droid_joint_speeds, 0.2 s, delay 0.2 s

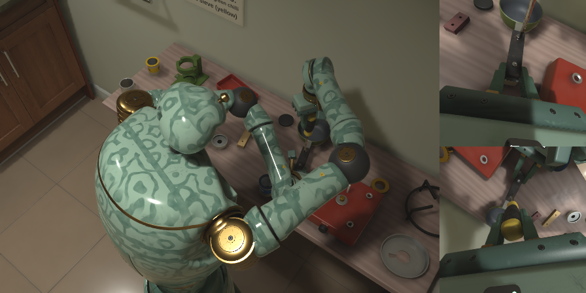R joints 114 9 -97 78 -108 108 140, 503 -5 232, 1 0 -100, -96 29 -1, 28. L joints 88 -14 -113 87 101 -140 12, 458 -35 53, 67 44 -61, 54 -84 0, 25. Torso joints 328. Base. Camera -176 -598 1308, 31 51 -81, 83 -56 -4

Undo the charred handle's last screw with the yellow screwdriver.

[0.00, 0.23, 0.05, 0.47, -0.01, -0.02, 0.25, 1.00, 0.00, 0.01, 0.00, 0.01, -0.01, 0.00, -0.01, 1.00, 0.000, 0.000, 0.000, 0.00]
